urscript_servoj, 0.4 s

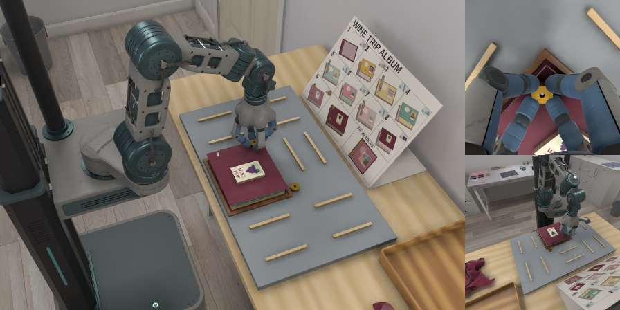R joints 60 -69 6 120 0 54 103, 455 -99 72, 1 0 -100, -7 -100 0, 18, tips 0 -19 157, 18 0 157, 0 19 157, -19 0 157. Torso joints 504. Base. Camera 59 -1006 1111, 23 63 -74, 94 -35 0
servoj([1.0520, -1.1966, 0.0973, 2.1026, 0.0002, 0.9351, 1.7892])
rq_move(226)
set_thumb([0.000, -0.019, 0.157])
set_index([0.018, 0.000, 0.157])
set_middle([0.000, 0.019, 0.157])
set_ring([-0.019, 0.000, 0.157])
set_torso([0.504])
set_base([0.000, 0.000, 0.0000])

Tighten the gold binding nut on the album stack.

servoj([1.0518, -1.1947, 0.0990, 2.1010, -0.0019, 0.9370, 1.7912])
rq_move(198)
set_thumb([0.000, -0.029, 0.157])
set_index([0.030, 0.000, 0.158])
set_middle([0.000, 0.029, 0.157])
set_ring([-0.030, 0.000, 0.157])
set_base([0.000, 0.000, 0.0005])
